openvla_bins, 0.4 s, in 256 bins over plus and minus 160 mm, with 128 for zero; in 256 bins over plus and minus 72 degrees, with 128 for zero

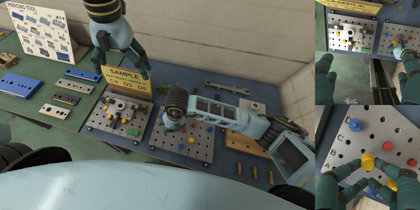R 67 98 577, 3 49 87, 96 -26 11, 17, tips 19 -16 131, 19 18 131, -19 6 127, -19 -6 127. L -95 -102 353, 0 49 87, 99 13 -7, 112, tips 19 66 131, 19 -66 131, -19 -66 131, -19 66 131. Base. Camera 634, 0 -49 -87

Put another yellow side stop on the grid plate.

125 129 133 128 128 128 6 128 128 128 128 128 128 128 128 128 128 128 128 128 128 128 128 128 128 255 128 128 128 128 128 128 128 128 128 128 128 128 128 128 128
